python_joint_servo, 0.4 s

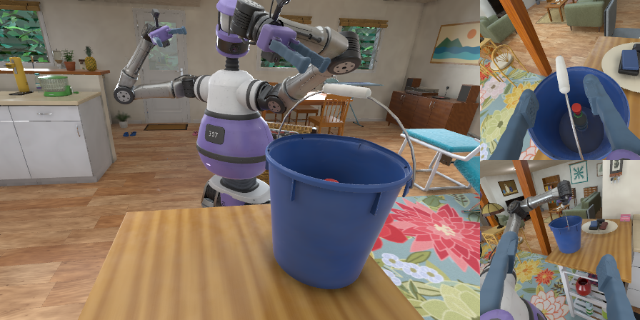R joints 78 43 -7 133 -73 67 51, 273 -121 1432, 26 96 -7, 86 -27 -43, 100. L joints 149 53 -128 94 -124 115 90, 473 545 1364, 15 89 -43, 99 -17 0, 60. Torso joints 274. Camera 999 756 1379, -75 -54 -39, -60 80 3
right.servo_j([1.360, 0.758, -0.129, 2.323, -1.274, 1.170, 0.897])
right.gripper.move(0.100)
left.servo_j([2.598, 0.926, -2.234, 1.645, -2.167, 2.011, 1.574])
left.gripper.move(0.060)
torso.move(0.274)

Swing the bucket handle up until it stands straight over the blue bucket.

right.servo_j([1.362, 0.758, -0.130, 2.323, -1.274, 1.170, 0.897])
left.servo_j([2.679, 0.833, -2.299, 1.614, -2.060, 2.010, 1.586])
